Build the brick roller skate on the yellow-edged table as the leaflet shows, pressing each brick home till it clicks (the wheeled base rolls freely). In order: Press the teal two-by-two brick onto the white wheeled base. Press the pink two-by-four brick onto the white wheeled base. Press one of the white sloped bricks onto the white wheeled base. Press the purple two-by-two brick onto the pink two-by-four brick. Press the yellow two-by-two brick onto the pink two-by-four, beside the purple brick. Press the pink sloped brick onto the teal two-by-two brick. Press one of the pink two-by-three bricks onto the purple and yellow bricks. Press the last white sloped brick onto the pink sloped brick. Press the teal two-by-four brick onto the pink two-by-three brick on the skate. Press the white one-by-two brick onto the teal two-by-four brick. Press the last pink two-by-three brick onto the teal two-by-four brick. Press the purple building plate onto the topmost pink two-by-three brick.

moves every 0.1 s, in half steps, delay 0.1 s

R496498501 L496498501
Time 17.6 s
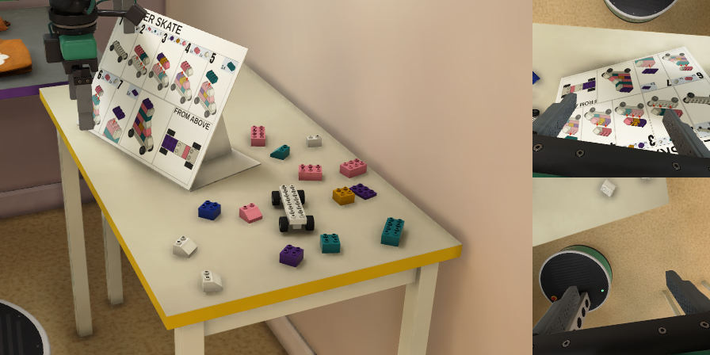C528 R431631542500600500530500405110e363567479 L430629650500600500470500595110e390587733

hold
Re506496501 L498500502e502500500
Re508492498 L498500502e502496500
R498500502e510488498 Le502492502
Re510484498 L496500501e504490501
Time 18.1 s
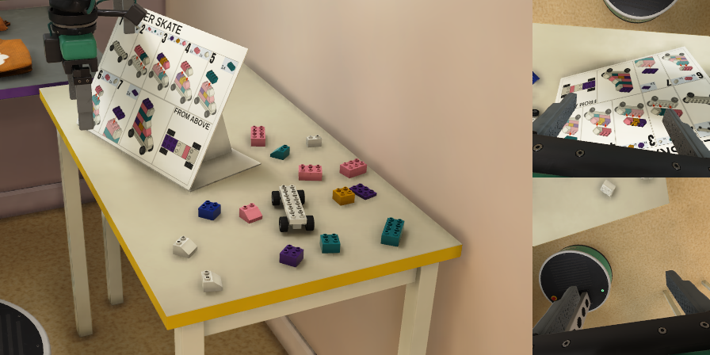C528 R431631542500600500530500405110e364565478 L431629650500600500470500595110e390586734

Re512480498 Le504488501
Re511478496 Le504486501
Re513476495 Le504484501
Re513474495 Le504482501
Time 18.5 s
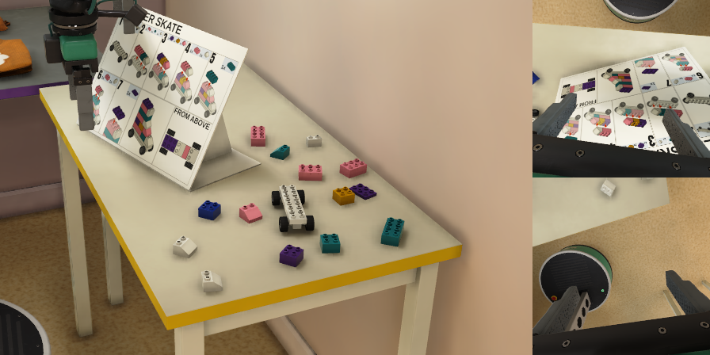C528 R431631542500600500530500405110e366560478 L430629650500600500470500595110e391582734

Re516474497 Le504482501
R496498503e516476497 Le504484501
Re516478497 Le504484501
Re514476497 Le504484501
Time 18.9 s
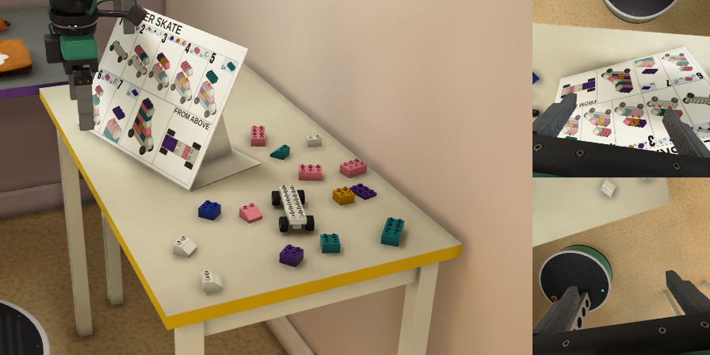C528 R431631542499600500530500405110e368554477 L431629650500600500469500595110e392578735

R496496501e514478497 Le504484501
R496496501e515480495 Le504482499
Re518478496 L496498501e504482499
Re516480497 Le502484500
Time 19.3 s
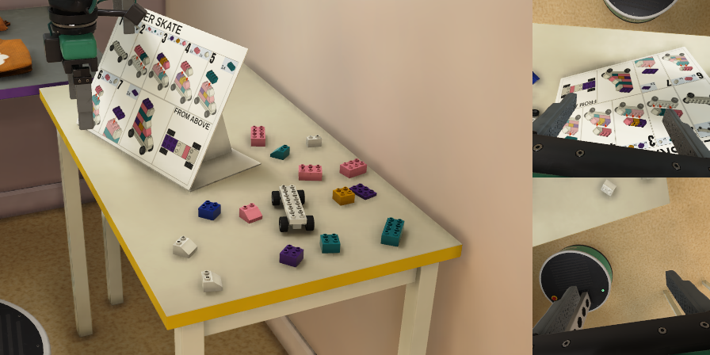C528 R431631542500600500530500405110e371549477 L430629650500600500470500595110e392574735

Re512486498 Le502488500
R496496503e510492498 Le502492500
Re507496496 L496496503
hold
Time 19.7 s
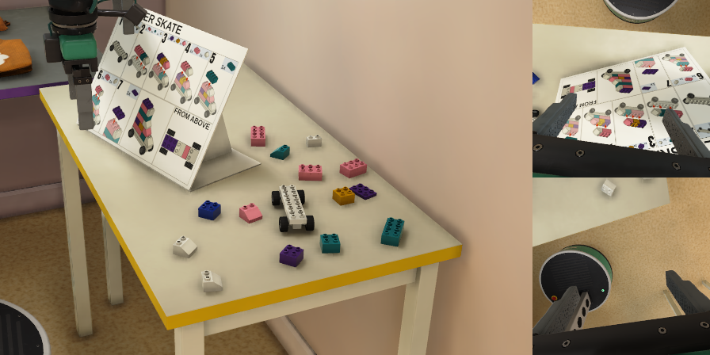C528 R431631542500600500530500405110e372546476 L430629650500600500470500595110e392572735

hold
L498498500
hold
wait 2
B503498497
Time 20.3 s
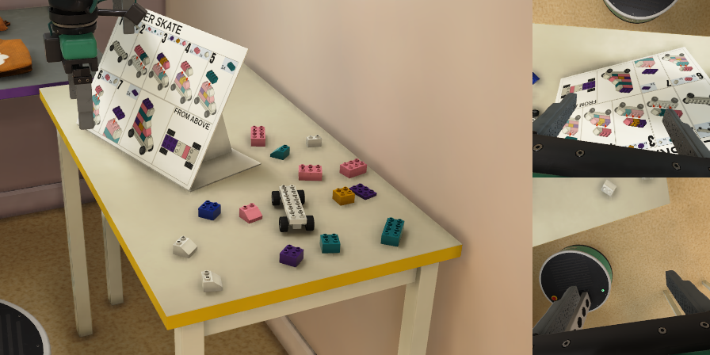C528 R431631542500600500530500405110e373546476 L431629650500600500470500595110e392572735

B510493491
B520487483
B529481476
B537475469
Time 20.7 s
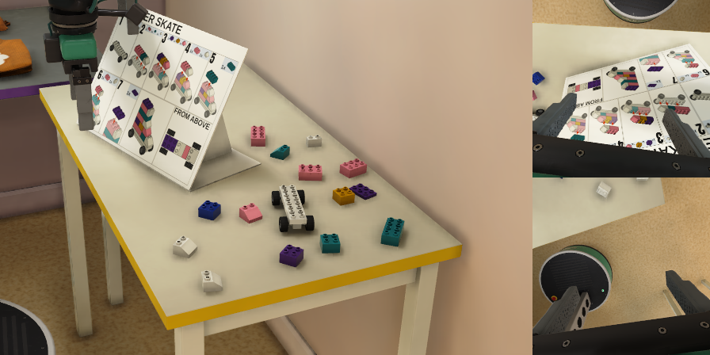C528 R434630536500600500527500404110e375546471 L437628644501600500473500596110e406572729

B544470463
B550467458
B553464455
B555462452
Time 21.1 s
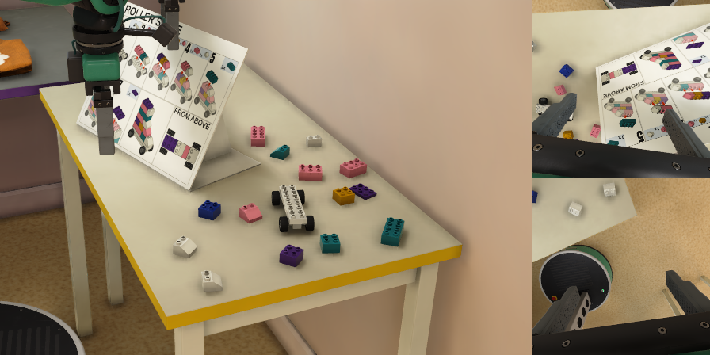C528 R447631515500600500516500401110e380546457 L462629622500600500484500599110e442572709

B555462452
B554463453
B552464456
B548467459
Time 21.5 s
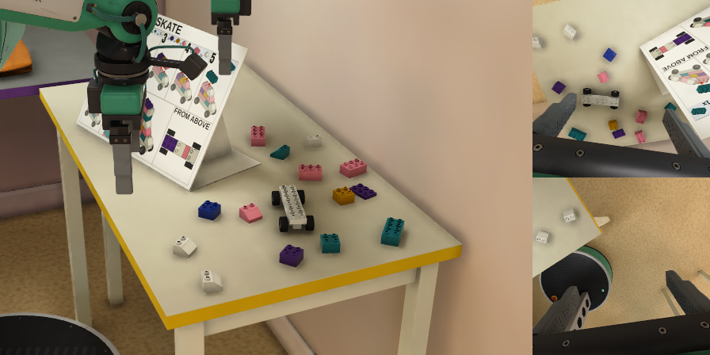C528 R458631488499600500502500400110e383546440 L488629592500600500498500600110e480572681

B542471464
B535477470
B527482477
B518488484
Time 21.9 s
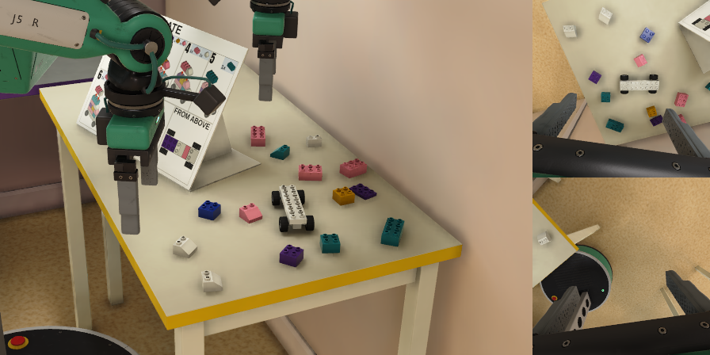C528 R464631467499600500491500400110e384546429 L504629567500600500508500600110e503571660

hold
hold
hold
hold
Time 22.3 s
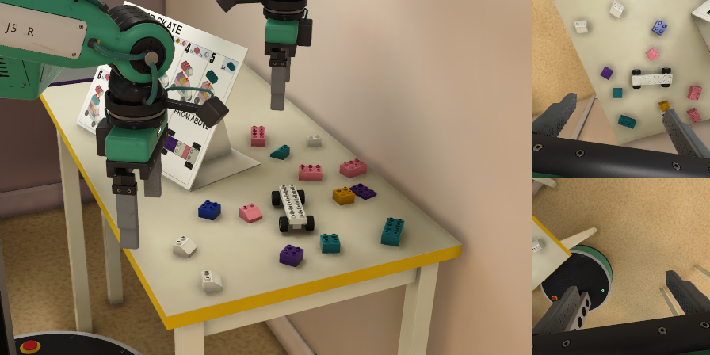C528 R464631463499600500489500401110e384546427 L507629563500600500510500599110e506571657

hold
hold
hold
hold
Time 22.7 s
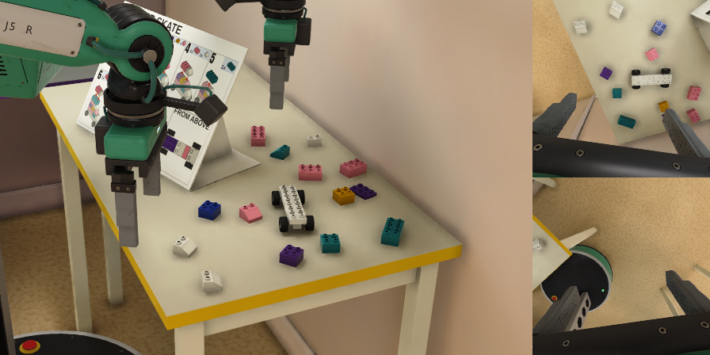C528 R464631463499600500490500401110e384546427 L507629563500600500510500599110e506572657

hold
hold
hold
Re501516494
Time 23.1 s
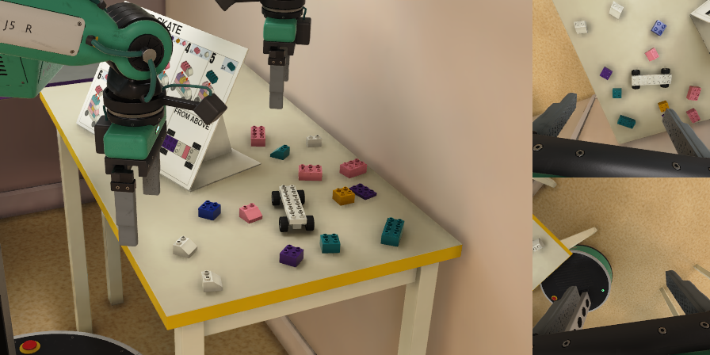C528 R464630464500600500490500401110e384546427 L507629563500600500510500599110e506572657

Re495540487
Re492560481
Re494568481
Re497562484
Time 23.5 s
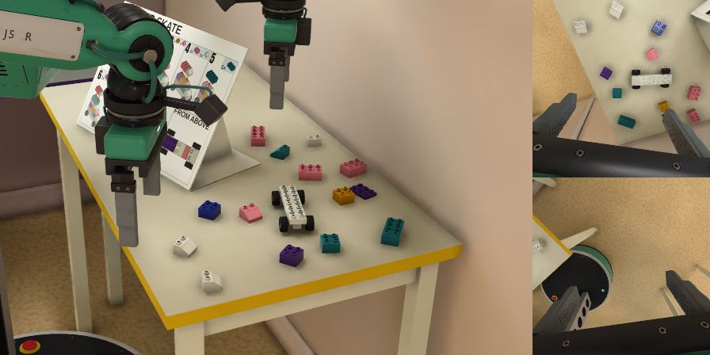C528 R464631464500600500490500401110e382556424 L507629563500600500510500599110e506571657

R498498502e497558486
Re502552489
Re502548491
R498498502e503540493
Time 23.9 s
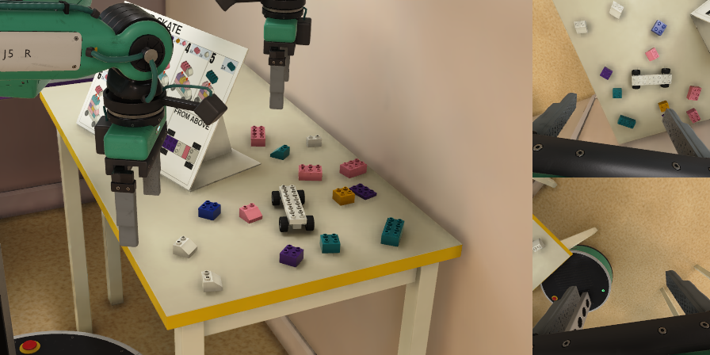C528 R464631464499600500489500401110e382565422 L507629563500600500510500599110e506572657

R500496502e505534495
Re507528496
Re505524497
Re501524496
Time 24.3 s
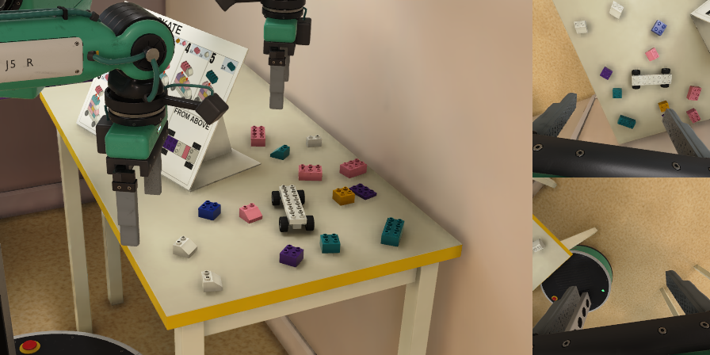C528 R464630464499600500489500401110e382571422 L507629563500600500510500599110e506572657

hold
Re505520497
R498498502498500500500
R500496502498500498460e505516497 L498498502500500500460
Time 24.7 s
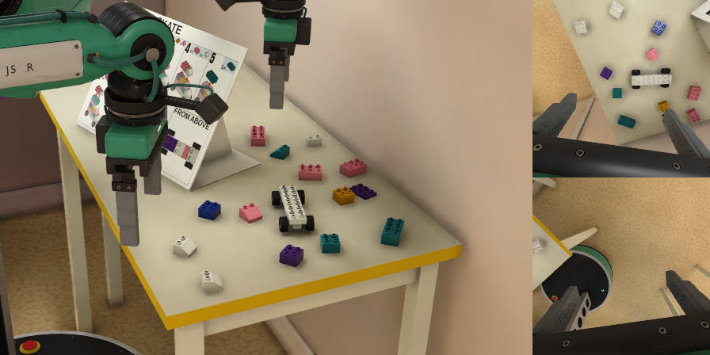C528 R464631464499600501489500401110e382574421 L507629563500600500510500599110e506572657

R507506517500490500460e522522496 L504506518500490500460
R522518536500474500460 L515520542500476500460
R538532560500464500474 L526534568500466500480
R550542578500460500500 L536544587500462500500
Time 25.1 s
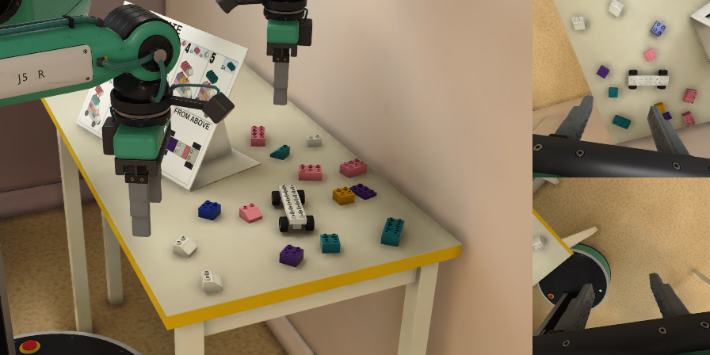C528 R466633467499600500498500400070e387578421 L508631567500600500502500600064e505573660

R556546585500460500500e616568507 L537548595500462500500
R556546585500460498500e616562518 L536550597500462500500
R556546585500462498500 L535548595500462500500
R556548585500462498500 L535550595500462500500
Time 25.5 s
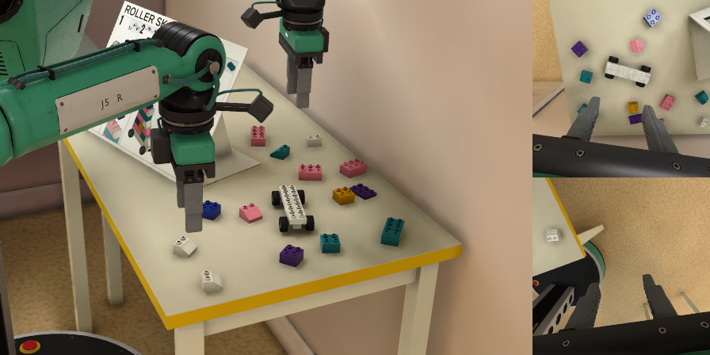C528 R480644486499600500531500405054e416595424 L517643588500600500470500596054e500580682

R556548585500462498500 L533548595500462498500
R556548585500462498500 L526552599502462500500
R556548585500460500500 L516552601502464500500
R558548584500460500500 L508552602500464500500e456520568
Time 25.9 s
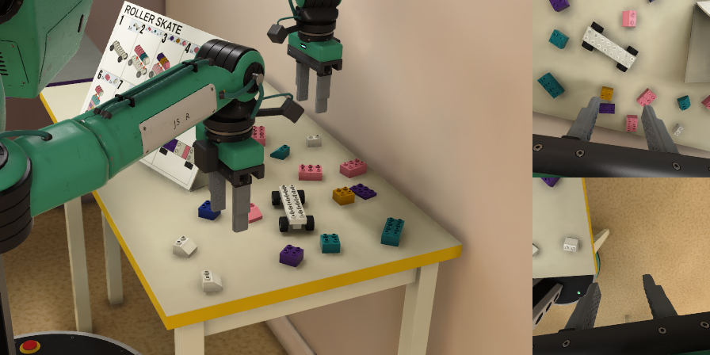C528 R492655504499600500557500418054e437608434 L524654609500600500445500583054e492585698

R558546584500462498500 L496552601500462498500e451512571
R556546585500462498500 L483554599500462498500
R556548585500460498500 L471552598500462500500
R556546585500460498500 L464550593500462500500
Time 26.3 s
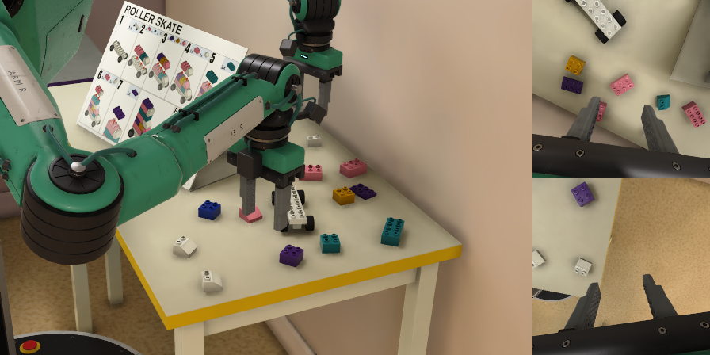C528 R505666521499600499578500437054e454617448 L523665630501600500424501565054e480588713

R556548585500462498500 L453550591502462500500
R557548582502462500500e563520579 L449550590502462500500
R557548582502460500500e559514580 L446548588500464500500
R557548580500460498500e554518585 L446548588500464500500
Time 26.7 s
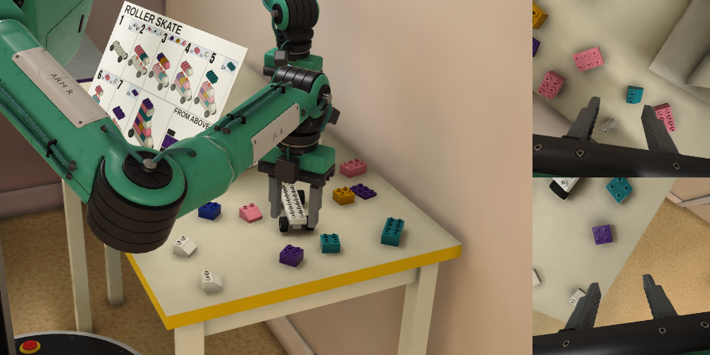C528 R517677539499600500593501463054e468622465 L513677650501600500409500541054e464591726

R557550580500462498500e545528591 L446550586500462500500
R555552579502462498500 L447552584500462500500
R546550566502462498500 L455548570502462500500
R532542547500462498500 L467542549502462500500
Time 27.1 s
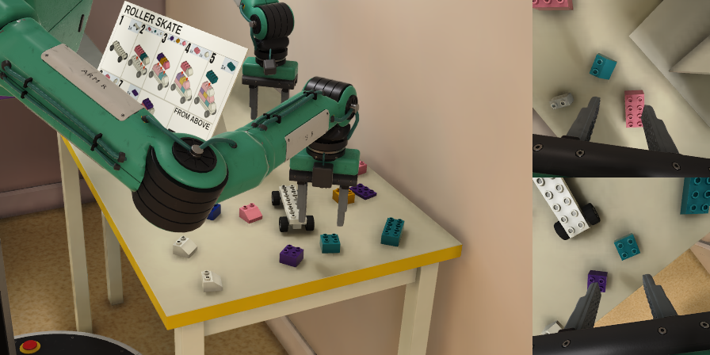C528 R529688557500600499600500491054e476626484 L502688668500600500401500514054e449592735

R519528523500472498500 L483528526502472500500
R507512505502486500500 L493510507
L498498498500498500500
R497498496
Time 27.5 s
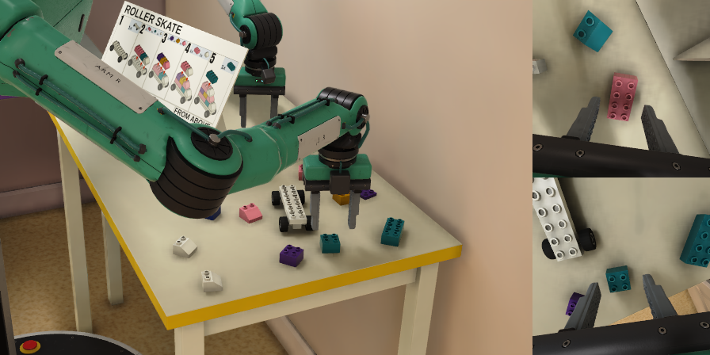C528 R533693562500600500600501508054e478627488 L499693673500600501400500498054e447593736

R498496498500502498500
hold
hold
L498496498
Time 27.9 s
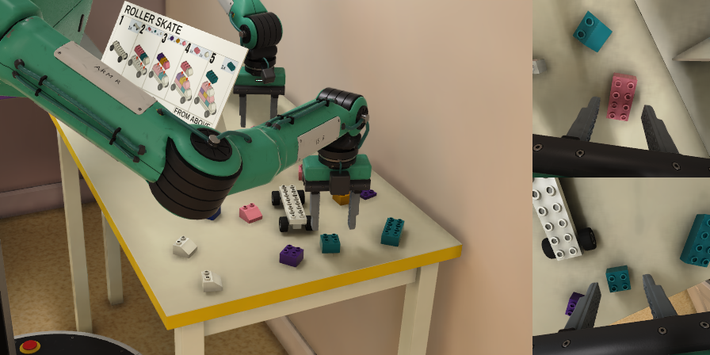C528 R533693562500600499600500507054e478627488 L499693673500600500400500498054e447593736

hold
L498496498
hold
hold
R495514495 L499510496
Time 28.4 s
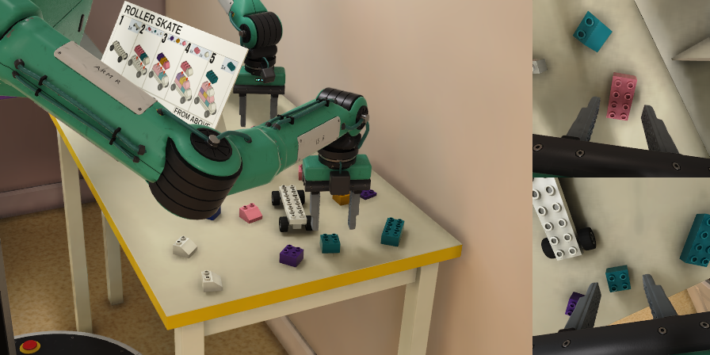C528 R533693562500600499600500507054e477627488 L499693673500600500400500498054e447593736

R492530491 L501524494
R493538493500502500500 L499530494
R495532497 L497526496
R496522499 L498518498
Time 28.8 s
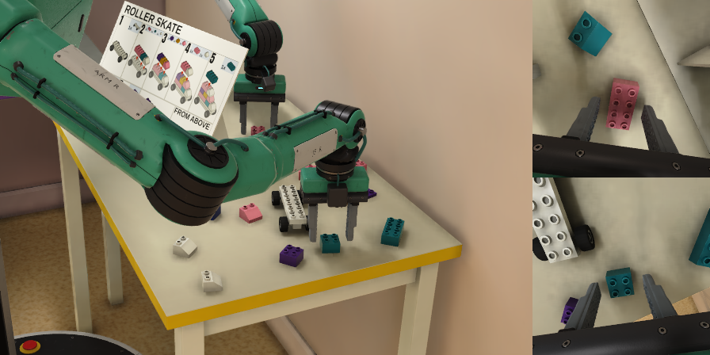C528 R532700561500600499600500507054e476630488 L499699672500600500400500498054e449595734

R498512498 L498510500
hold
hold
hold
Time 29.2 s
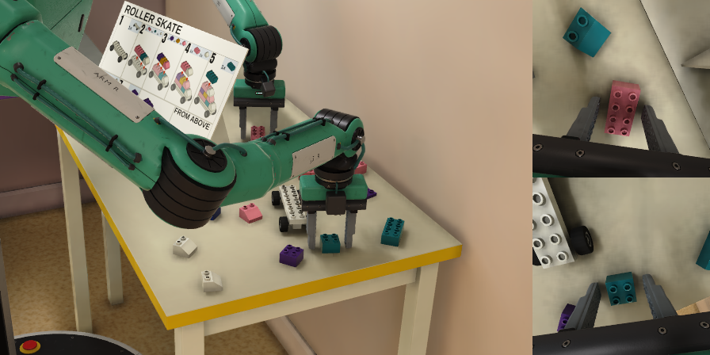C528 R532702560500600499600500507054e475631489 L499700672500600500400500498054e449596734

hold
hold
R497496496
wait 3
R498498498500500500460
R498498498500500500460
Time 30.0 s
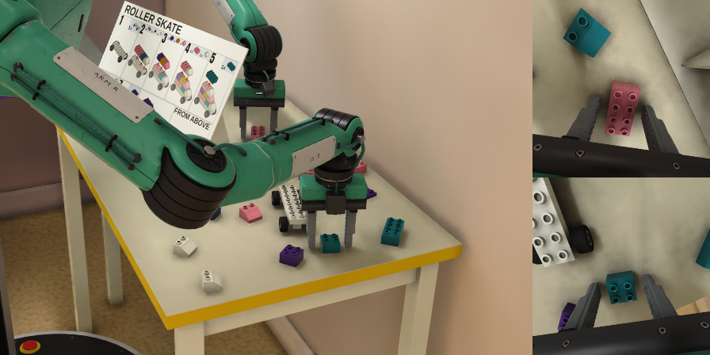C528 R531702560500600499600500507054e475631488 L499700672500600500400500498054e449596734

R498498498500500500460
R498498498500500500490
R498486500500500500490
R496462501500498500490
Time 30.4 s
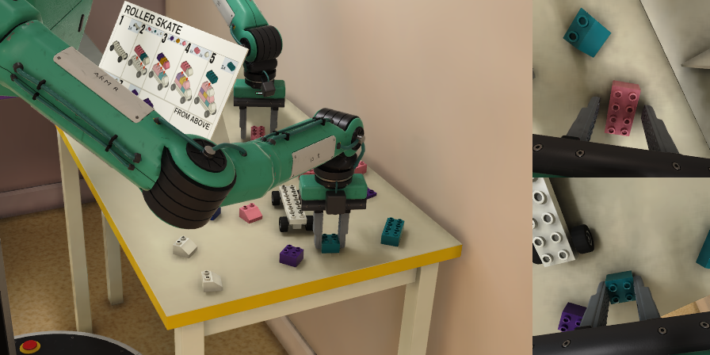C528 R531702560500600499600500507030e475631489 L499700672500600500400500498054e449596734

R488444513
R474440534502496500500
R462450553
R456464564500496500500
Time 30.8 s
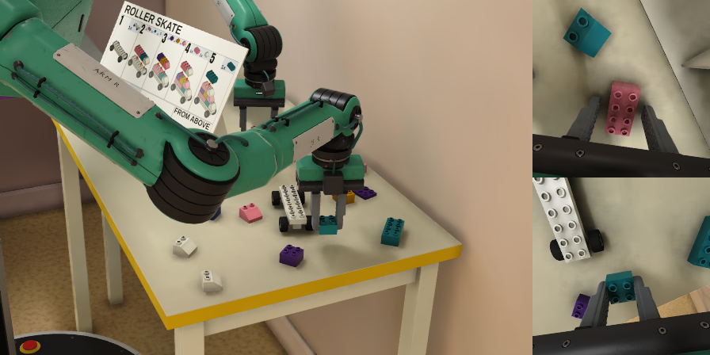C528 R528691565500600500600500509030e477628489 L499700672500600500400500498054e449596734

R453478571500496500500e514500540
R451490571500496500500e513504546
R459504559500496500500
R473520536500496500500
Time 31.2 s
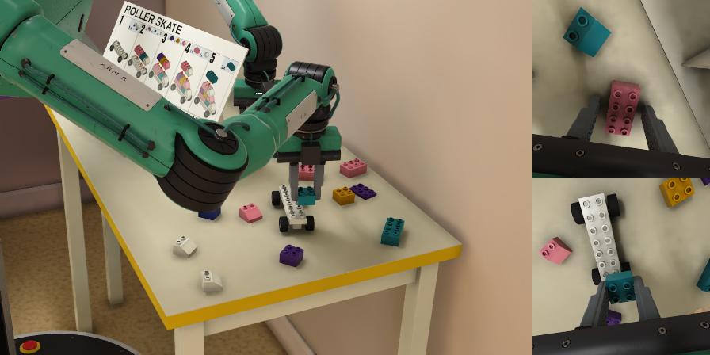C528 R519687580500600499599500511030e480629498 L499700673500600500400500498054e449596734

R486524513
R495512503502498502500
hold
hold
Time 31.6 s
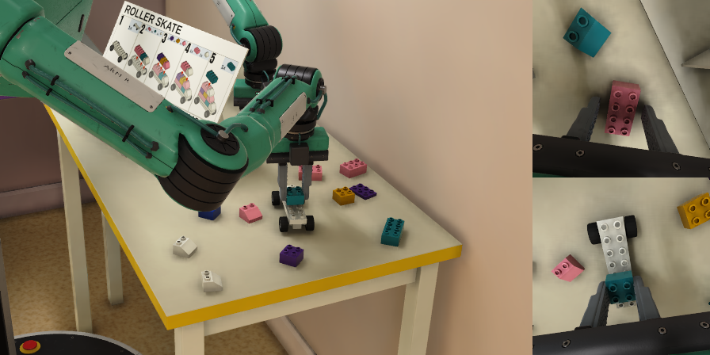C528 R516691584500600500599500513030e479630499 L499700672500600500400500498054e449596734

hold
R498500498500500498500
hold
hold
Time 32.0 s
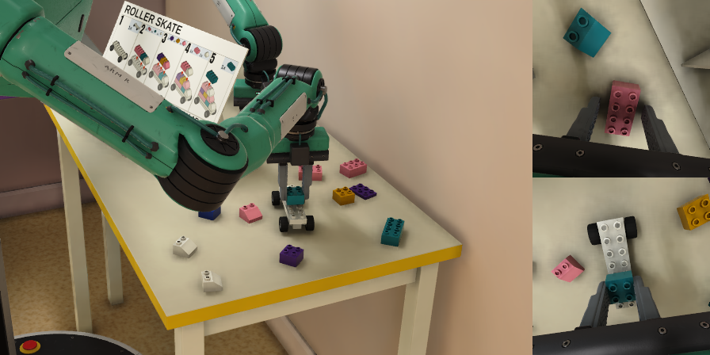C528 R516691584500600500599500513030e479630499 L499700672500600500400500498054e449596734

hold
R499500496
R499504494500502500500
R497506496
R498504498
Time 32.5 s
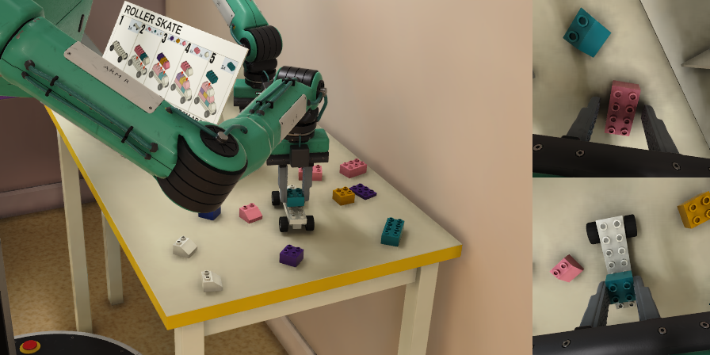C528 R516692583500600500599500512030e479631499 L499700672500600500400500498054e449596734

hold
R498502498
R498508498
R500516498
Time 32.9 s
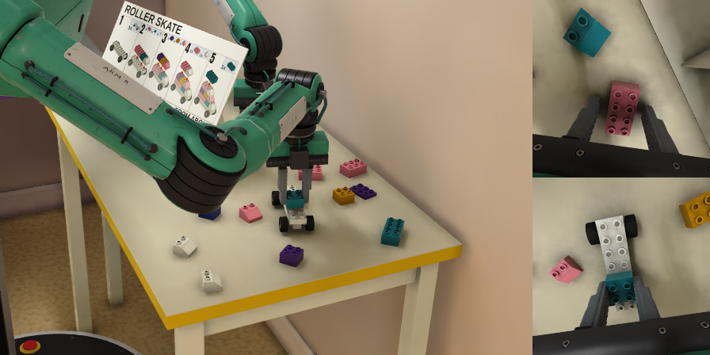C528 R516693583500600500599500513030e479631499 L499700672500600500400500498054e449596734

R500520498
R499526496
L502500498
L502500498
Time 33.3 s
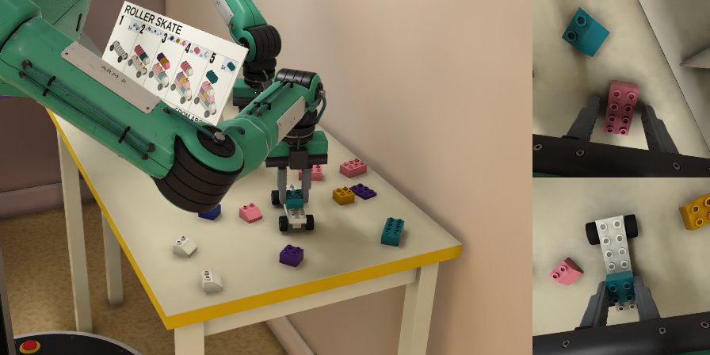C528 R516693584501600500599499513030e478631500 L499700672500600500400500498054e450596734

R499520494
R499512494
R499510494
hold
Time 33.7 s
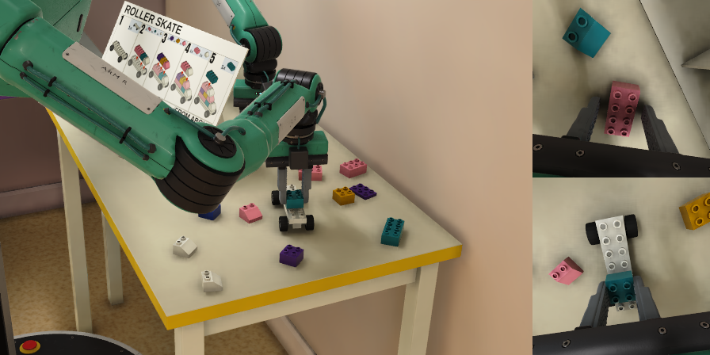C528 R516693584501600500599500513030e479631499 L499700672500600500400500498054e450596734

hold
hold
R499502496
R499496496
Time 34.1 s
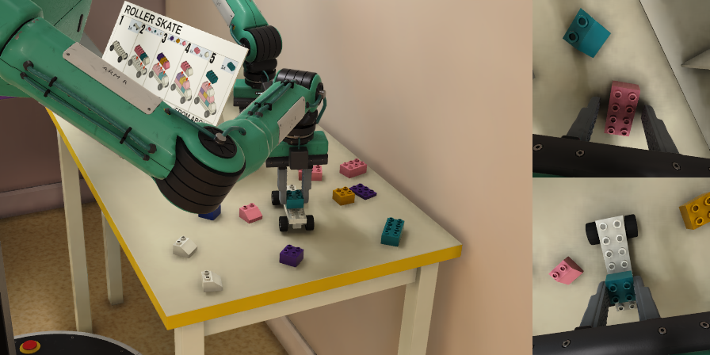C528 R516693583500600500599500513030e479631499 L499700672500600500400500498054e450596734

R500494498
hold
hold
R498498498
